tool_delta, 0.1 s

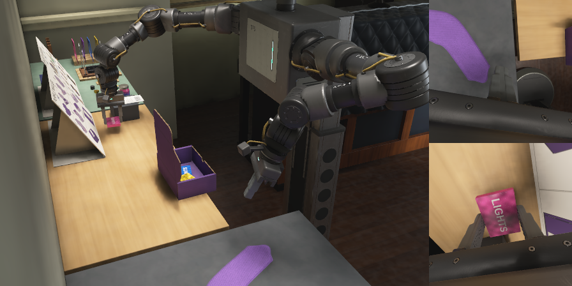R -438 822 1719, 0 100 0, -96 0 -27, 54. L 86 689 985, -40 91 2, -9 -6 99, 0. Base. Camera 1650, 0 48 88, 100 1 0

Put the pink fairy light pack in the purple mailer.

R500499479500500500492 L500500500 B500500500
